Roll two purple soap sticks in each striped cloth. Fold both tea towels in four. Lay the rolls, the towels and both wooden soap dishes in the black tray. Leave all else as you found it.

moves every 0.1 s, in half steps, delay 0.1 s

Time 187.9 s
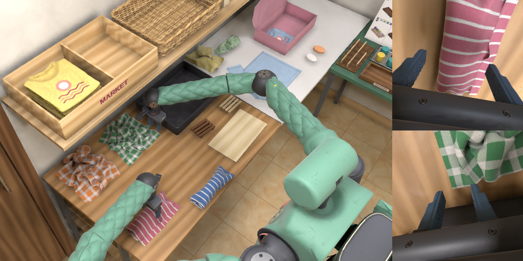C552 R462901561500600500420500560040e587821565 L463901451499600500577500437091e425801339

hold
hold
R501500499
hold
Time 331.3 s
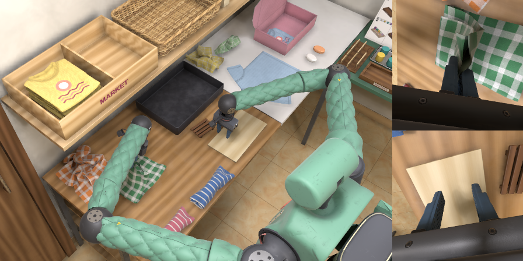C552 R545891547500600500420500560042e667818574 L441890498476590463550544575003e432817395

L522528529487500510500e536474589
L522528529490500507500e538482584
L522528529492500506500e538498576
L522530529492500506500e538516567
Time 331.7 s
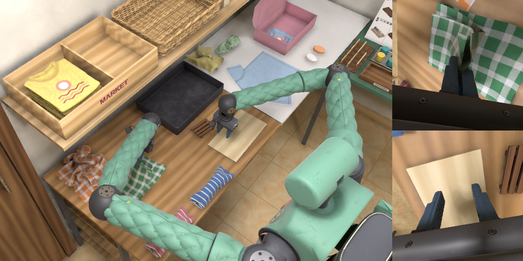C552 R545891547499600500420500560042e667818575 L445896505470584454546555570003e438810411

L520528528492500506500e540510570
L520528525492500506500e543504573
L520526525492500506500e543512567
L519524524492500506500e542526560
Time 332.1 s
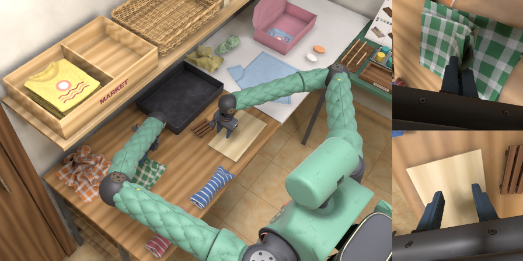C552 R545891547500600500420500560042e667818575 L449903511467579449543561566003e444810423

L517528522492500506500e543534559
L516524521493502504500
L510516513496502504500
hold
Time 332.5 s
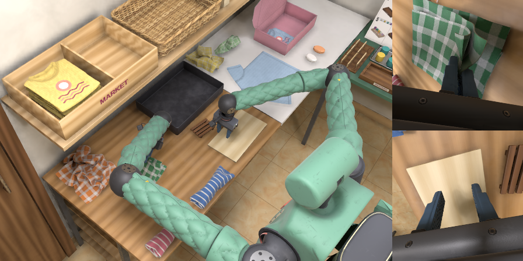C552 R545891547500600500420500560042e667818575 L453909516464575444541566562003e451813433

hold
hold
hold
hold
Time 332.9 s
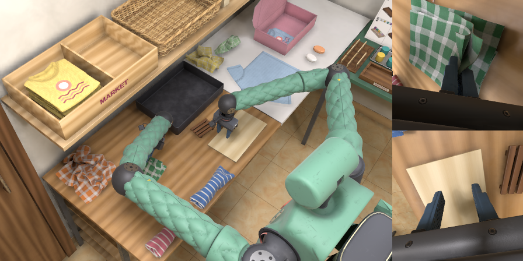C552 R545891547500600500420500560042e667818575 L453910517463574444541567562003e452814434

hold
L500496497
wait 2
L503504494
L504512493
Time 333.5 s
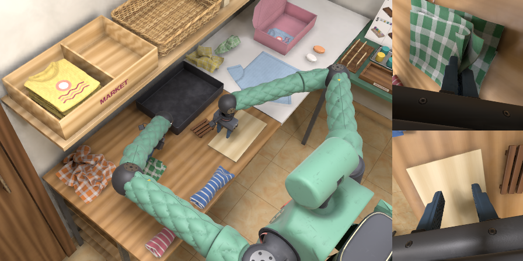C552 R545891547500600500420500560042e667818575 L453910517463574444541567562003e452814434

L504518493
L503514494501498499500
L503508494
hold
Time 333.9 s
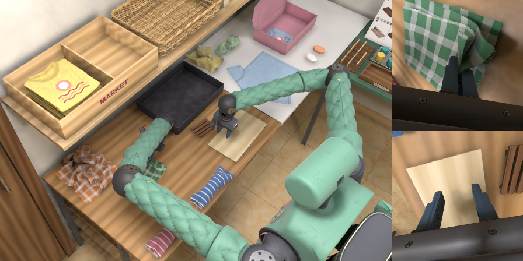C552 R545891547500600500420500560042e667818575 L454913516464574444541567562003e452816434

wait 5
L500498497
hold
L500500497
L506500500500502500500
L517500505
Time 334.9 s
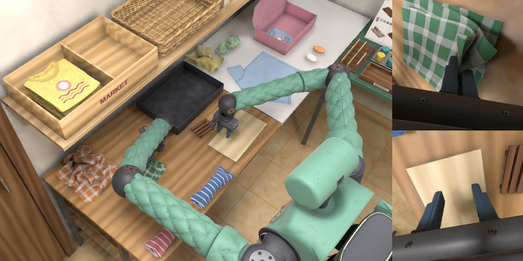C552 R545891547500600500420500560042e667818575 L454914516464575444541567562003e452816434

L526498511500502500500
L528498514500504500500
L527500512
L528500511501504499500
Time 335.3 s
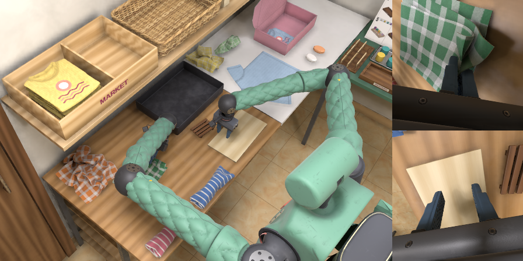C552 R545891547500600500420500560042e667818575 L458914518463575445542567562003e454817436

L528500511
L527500512503504500500
L527500512
L527500512500504500500
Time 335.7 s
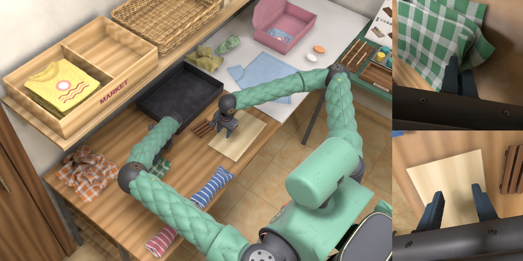C552 R545891547500600500420500560042e667818575 L464915521462575446544566561003e456818439

L528500514
L528498514501504499500
L527498512
L526498511501502499500
